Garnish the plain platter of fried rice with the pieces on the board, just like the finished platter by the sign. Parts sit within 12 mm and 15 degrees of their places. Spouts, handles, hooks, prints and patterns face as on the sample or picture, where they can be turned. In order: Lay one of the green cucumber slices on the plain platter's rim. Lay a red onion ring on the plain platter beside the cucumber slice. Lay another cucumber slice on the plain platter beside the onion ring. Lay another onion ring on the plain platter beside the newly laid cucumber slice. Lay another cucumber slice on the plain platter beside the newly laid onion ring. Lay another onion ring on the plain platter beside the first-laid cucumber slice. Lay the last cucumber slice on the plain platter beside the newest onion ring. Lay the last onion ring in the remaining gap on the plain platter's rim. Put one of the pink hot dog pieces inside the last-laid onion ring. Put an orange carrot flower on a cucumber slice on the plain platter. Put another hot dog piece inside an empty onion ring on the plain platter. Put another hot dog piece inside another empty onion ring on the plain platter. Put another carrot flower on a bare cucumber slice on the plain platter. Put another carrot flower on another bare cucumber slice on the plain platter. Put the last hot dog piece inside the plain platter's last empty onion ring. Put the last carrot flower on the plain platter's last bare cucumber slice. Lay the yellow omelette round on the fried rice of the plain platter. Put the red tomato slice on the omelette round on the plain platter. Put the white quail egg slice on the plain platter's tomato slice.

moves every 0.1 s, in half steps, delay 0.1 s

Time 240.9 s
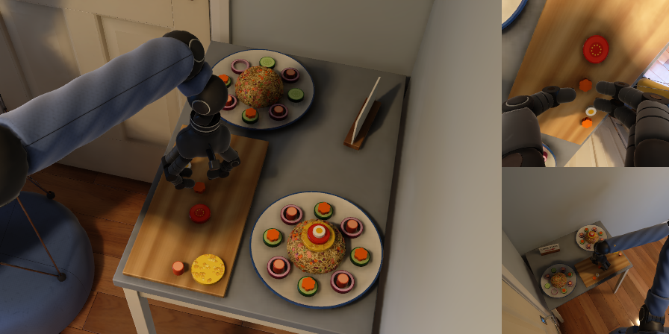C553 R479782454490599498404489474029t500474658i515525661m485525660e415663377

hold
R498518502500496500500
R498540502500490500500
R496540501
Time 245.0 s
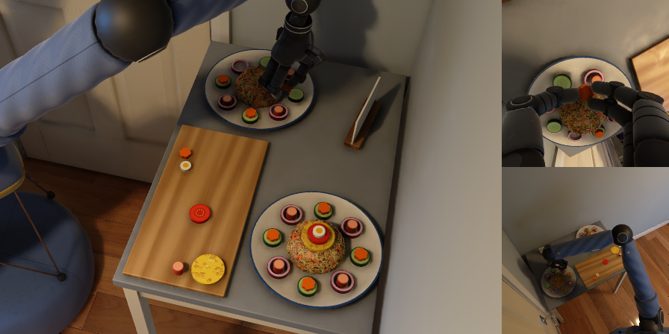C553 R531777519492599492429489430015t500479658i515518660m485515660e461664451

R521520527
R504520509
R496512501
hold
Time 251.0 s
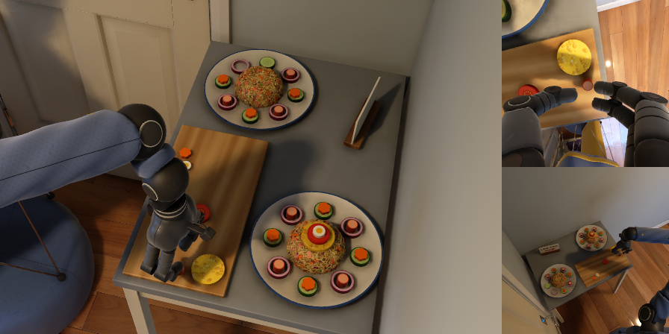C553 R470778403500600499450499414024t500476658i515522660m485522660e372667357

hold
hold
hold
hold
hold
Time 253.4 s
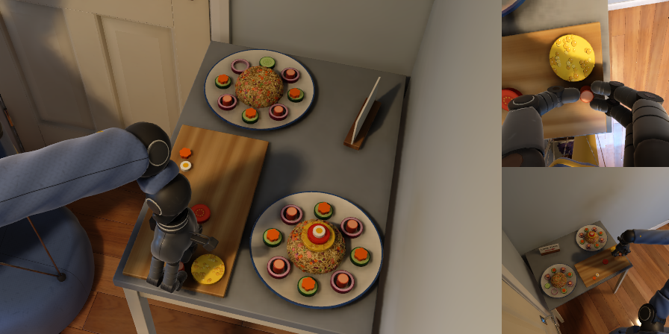C553 R470788403499600499457499410015t500480659i515517660m485518661e376671355

Rt500498499i500495499
Ri500494499
R498498502t500502499i500499499m500499499
Rt500504499m500498499
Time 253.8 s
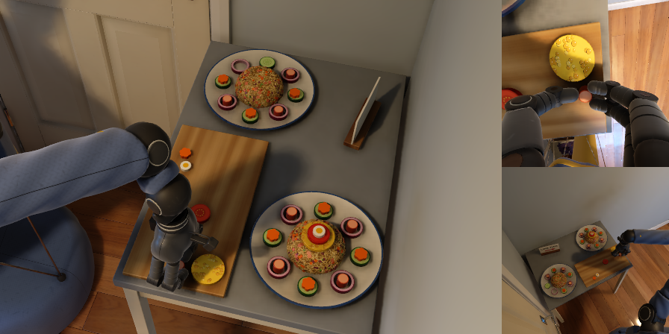C553 R470788403499600499457499410014t500478659i515512660m485518661e376671355

hold
R498496500
R498488500i500498500
R499480506
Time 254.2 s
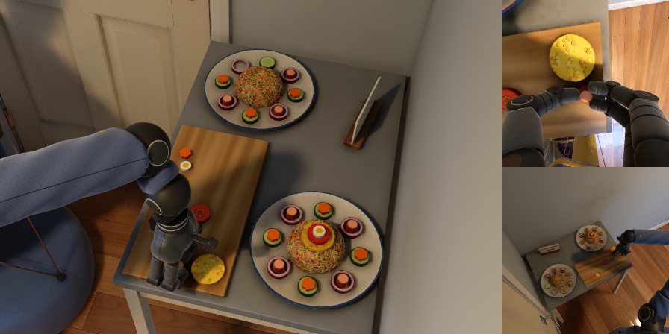C553 R470788403499600499457499410013t500480659i515513660m485517660e375670355

R501470523500502500500
R507464544
R514466572500504500500
R519472594500506500500
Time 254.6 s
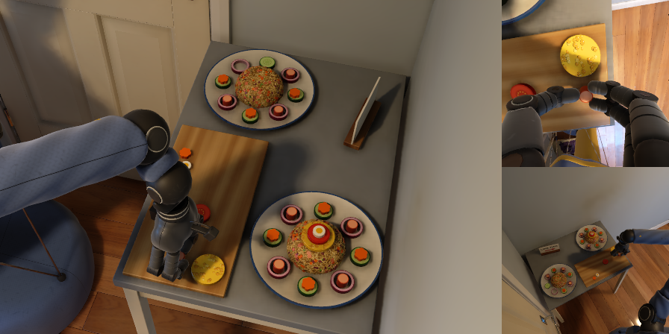C553 R471782408500600499457499410013t500480659i515513661m485517660e377668357

R521480604500508500500
R521482604502508500500
R521484604502506500500
R521486604502506500500
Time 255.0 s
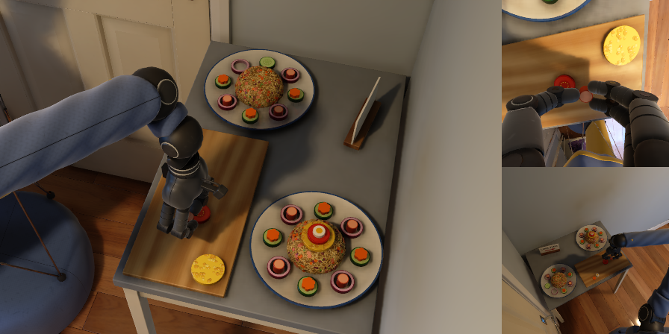C553 R475778429500600498452498412013t500480659i515513661m485517660e391666363

R521488606502508500500
R521490604502508500500
R521490604502506498500
R519490604502506498500
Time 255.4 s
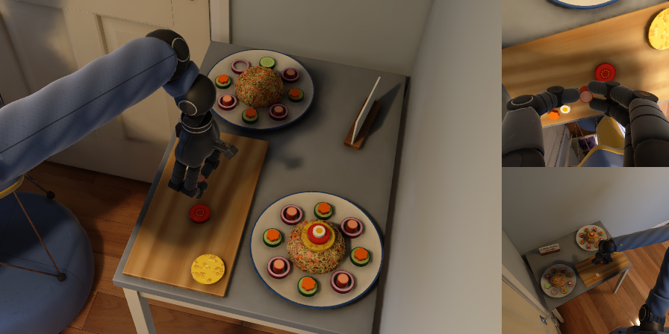C553 R480776451499600498447497415013t500480659i515513661m485517660e408662374

R519492604502508498500
R521494606502508500500
R520494602504506501500
R520494600504506499500e567510553
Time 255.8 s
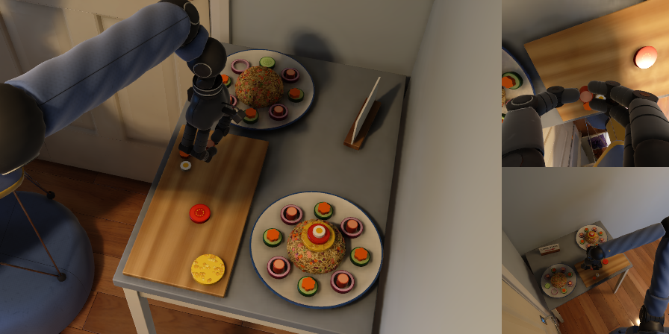C553 R485775474499600497443497418013t500480659i515513661m485517660e421656390

R520494600502506498500e568514555
R522496603502508498500e561502570
R521496606502508500500
R519496606502506500500e555502577
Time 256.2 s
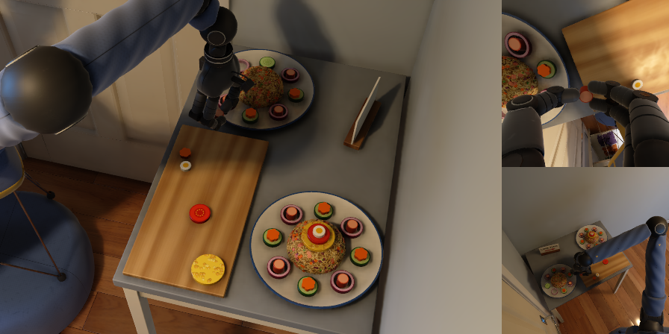C553 R490774498499600498438498422013t500480659i515513661m485517660e437654411

R520498602502506498500e564520566
R520500598502506498500e556518567
R522500601502508498500e559526571
R519500604502508498500e556526575
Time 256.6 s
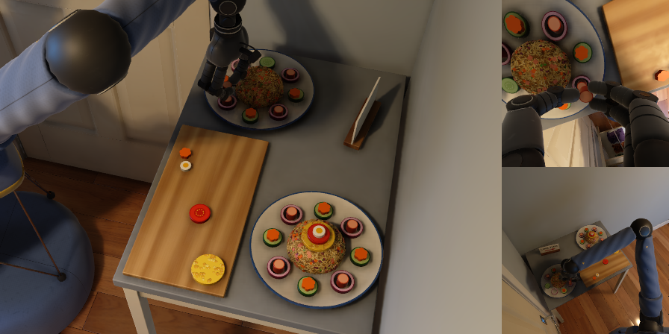C553 R494775518499600498435498424013t500480659i515513661m485517660e446656424

R519506604502506500500e555528579
R520508602502506500500e557536579
R518514590502506498500e560550566
R514518570502506498500e551548549
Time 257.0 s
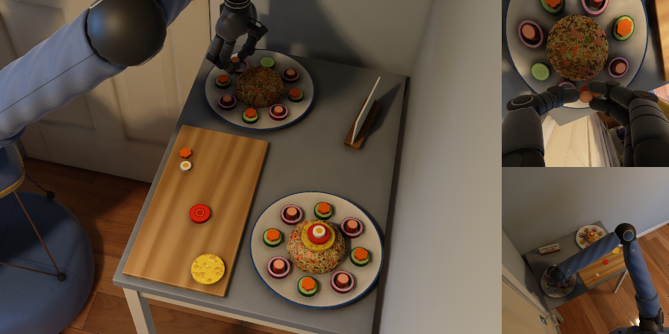C553 R499776540499600498431498428013t500480659i515513661m485517660e457661443

R506522540e533534529
R499522514e520522510
R495514503
hold
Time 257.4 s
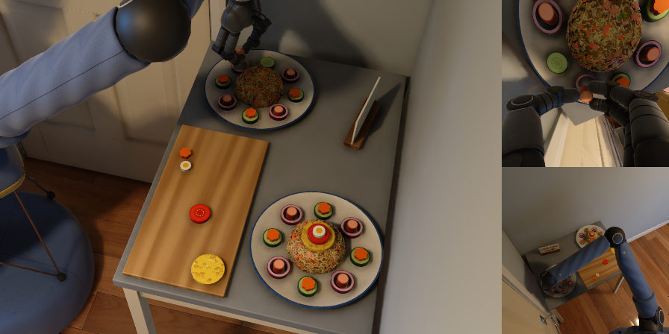C553 R501781550499600499429498430013t500480659i515513661m485517660e464668450

R498498500
hold
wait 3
R496496499
hold
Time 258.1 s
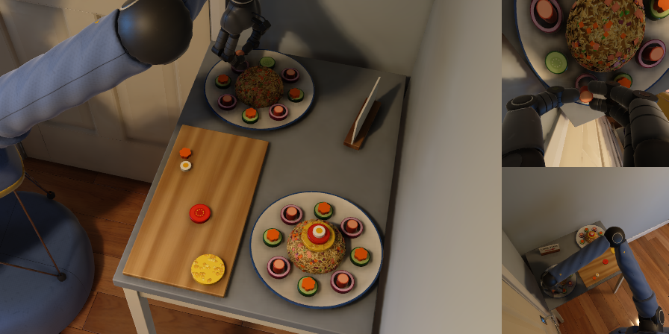C553 R501782550499600499429499430013t500480659i515513661m485517660e465668450

hold
R498498500
Rt500501500i500498498m500498499
R498502500
R498514498
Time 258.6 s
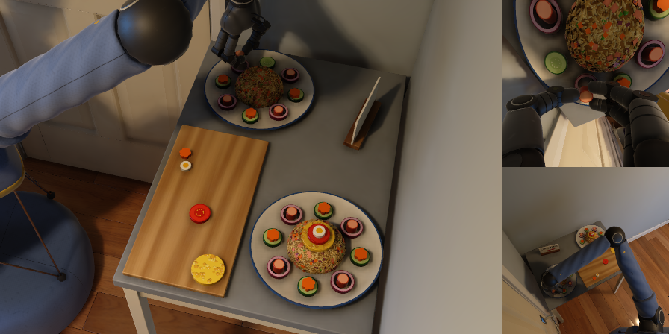C553 R501782550499600499429499430013t500480659i515513660m485517660e465668449

R499524496
R498524498
R498516500
R498506502
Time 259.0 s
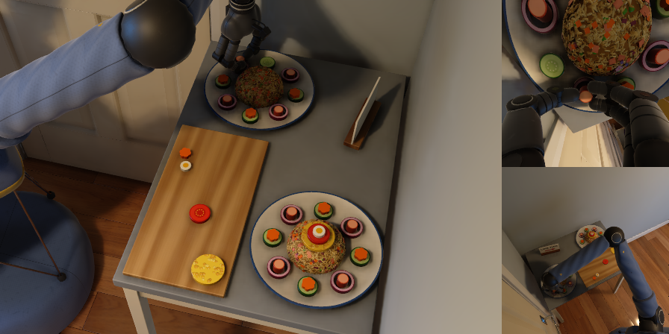C553 R501787549499600499429499430013t500479659i515512660m485517660e466670449

hold
hold
R498498500
R498500500t500501500i500499500m500499500
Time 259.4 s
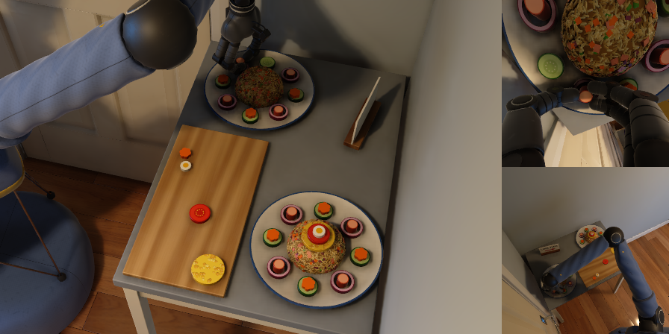C553 R501788549499600499429499430013t500479659i515512660m485517660e466671449

Rt500499500i500501500m500501500
Rt500498500i500502500m500502500
Rt500497500i500503500m500504500
Rt500496500i500504500m500505500
